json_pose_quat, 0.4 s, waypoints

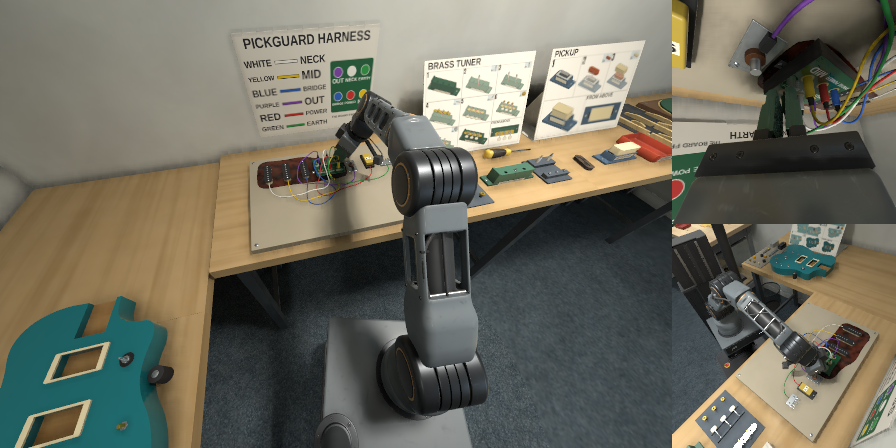R 642 183 47, 19 45 -87, -92 39 0, 8. Base. Camera 13 169 493, 61 3 -79, 4 -100 0
{"arm": {"position": [0.642, 0.183, 0.047], "rotation": [0.210, -0.533, 0.808, 0.139], "gripper": 0.008}, "base": [0.000, 0.000, 0.000]}

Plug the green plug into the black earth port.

{"arm": {"position": [0.642, 0.182, 0.028], "rotation": [0.204, -0.533, 0.809, 0.138], "gripper": 0.000}}
